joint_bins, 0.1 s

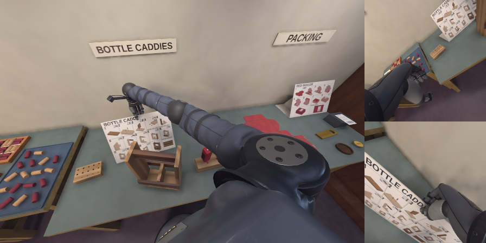R joints 69 10 -53 32 43 -73 34, 722 -183 257, -31 11 -95, 91 -25 -33, 0, tips 15 40 124, 20 53 125, 4 52 125, -13 51 122, -28 52 109. L joints 76 97 -94 103 109 -39 -35, 431 479 314, 0 0 -100, -88 48 0, 38, tips 15 -20 125, 21 -74 125, 4 -73 125, -13 -74 121, -28 -76 109. Torso joints 901. Base. Head -40 47. Camera 111 -51 813, 52 -44 -73, -64 -76 0

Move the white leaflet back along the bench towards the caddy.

128 128 128 128 128 128 128 0 128 120 130 128 131 130 128 128 128 128 129 129 128 128 128 128 128 128 128 128 128 128 100 128 128 128 128 128 128 128 128 128 128 128 128 128 128 128 128 128 128 128 128 128
